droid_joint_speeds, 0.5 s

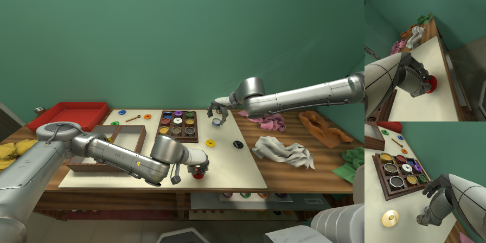R joints 95 84 -109 129 54 -35 60, 593 -267 150, 0 1 -100, 90 43 0, 59, tips 12 13 134, 26 89 135, 7 88 135, -11 44 70. L joints 70 31 -89 135 36 -55 47, 373 -121 52, 1 -6 -100, -15 99 -6, 6, tips 17 -40 133, 25 -62 135, 6 -61 134, -10 -44 66. Torso joints 660. Base. Camera 138 -15 566, 74 -12 -67, -16 -99 0

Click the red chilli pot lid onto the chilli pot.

[0.12, 0.27, -0.09, -0.01, 0.24, 0.02, -0.27, 0.43, 0.000, 0.000, 0.000, 0.000, 0.000, 0.000, 0.000, 0.000, 0.000, 0.000, 0.000, 0.000, 0.13, 0.29, 0.14, -0.21, 0.29, 0.16, -0.03, 1.00, -0.001, -0.002, 0.001, 0.001, 0.003, 0.000, 0.000, 0.002, 0.000, -0.001, -0.003, -0.010, -0.001, 0.000, 0.000, 0.000]
